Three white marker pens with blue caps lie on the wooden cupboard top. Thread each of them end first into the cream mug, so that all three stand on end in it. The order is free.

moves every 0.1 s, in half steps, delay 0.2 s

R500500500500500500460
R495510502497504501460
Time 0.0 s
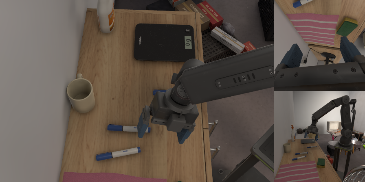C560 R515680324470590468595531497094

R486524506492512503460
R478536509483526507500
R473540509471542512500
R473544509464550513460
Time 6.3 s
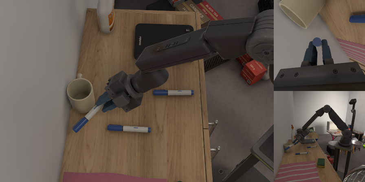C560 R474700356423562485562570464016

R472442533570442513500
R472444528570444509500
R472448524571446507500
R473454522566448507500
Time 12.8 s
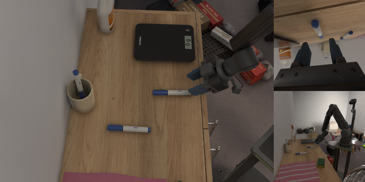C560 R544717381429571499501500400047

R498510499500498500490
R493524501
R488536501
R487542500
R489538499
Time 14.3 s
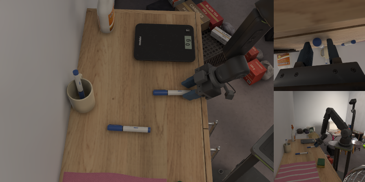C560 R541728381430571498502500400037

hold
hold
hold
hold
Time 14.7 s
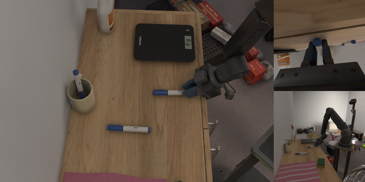C560 R541728381429571498502500400016

hold
R499478502502498501500
R493454505508492502500
R477436522530470502500
R459432540554448505500
R444432548568434508500
R434436545572430508500
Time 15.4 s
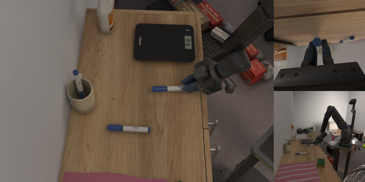C560 R540722382429571498507504400016

R425436538573430506500
R419434531573432506500
R412432518574432504500
R408432509574432504500
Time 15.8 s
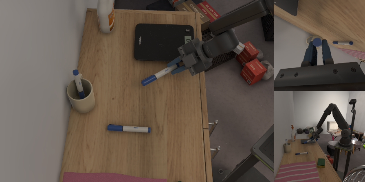C560 R526706392427568498552554434016

R403430497575430502500
R404432487575430502500
R403436475573432502500
R404440464572432501500
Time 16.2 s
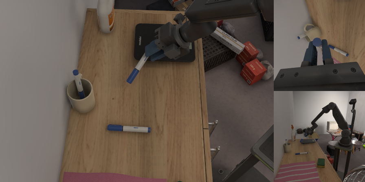C560 R510694395426567497567574492016

R405448453572432499500
R412458448568434499500
R433470455555448499500
R458482467537464499500
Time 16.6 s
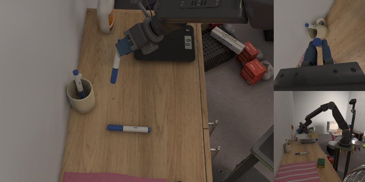C560 R487679387428569497549554568016

R479492485518482500500
R493498496504494500500
hold
hold
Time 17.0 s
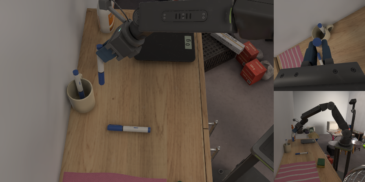C560 R477675380429571497526530592016

hold
hold
R483498489509490500500
R462496474522478500500
R441500454538460499500
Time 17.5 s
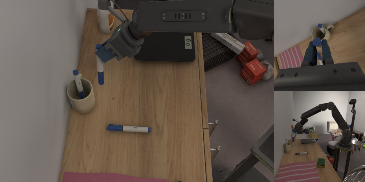C560 R477675380430571497525530592016

R431506442551448497500
R431520442551450497500
R441532452539460498500
R460550473521476498500
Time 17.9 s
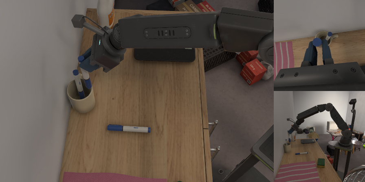C560 R466675372431573496501506600016

R479560489
R492564498502498501500
R498560499
R502556501
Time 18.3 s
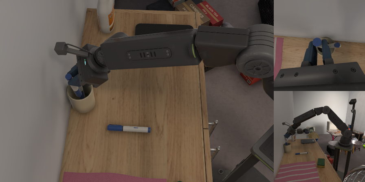C560 R457686365433574497481487597016

R502548501
R502540501
R500532500
R500528500
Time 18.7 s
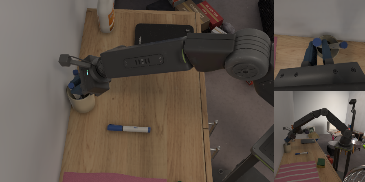C560 R457696365433574497481487597016

R500520500
hold
hold
R500500500
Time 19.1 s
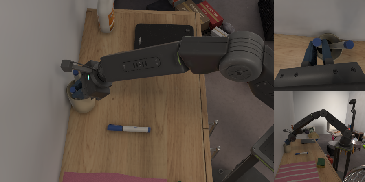C560 R457702365433574497481487597016

hold
hold
R500500500500500500520
hold
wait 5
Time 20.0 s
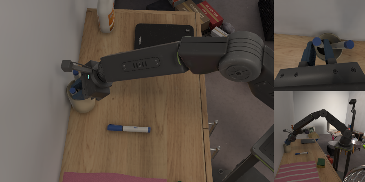C560 R457702365433574497481487597028

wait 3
R513494500
R530488499498502499510
R556484495488514501500
R575486489477528502500
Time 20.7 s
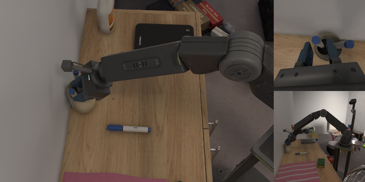C560 R458702365433574497481487597036

R571494485458546503500
R556502484442562504500
R544508484435570505500
R540510484432570506500
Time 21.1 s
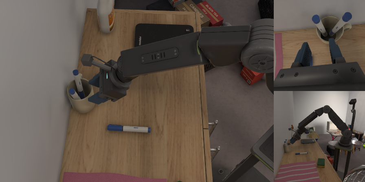C560 R471699363431573498500503600046

R539510486432568506500
R539510486432568506500
R538512483430566505500
R538512483428566504500
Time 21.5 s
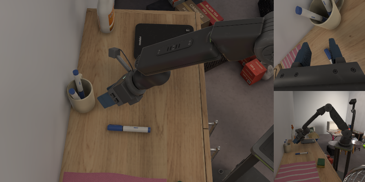C560 R480701360428569499545548575046

R538512483428566504500
R540514484429566502500
R538514483429566502500
R538516483429566502500
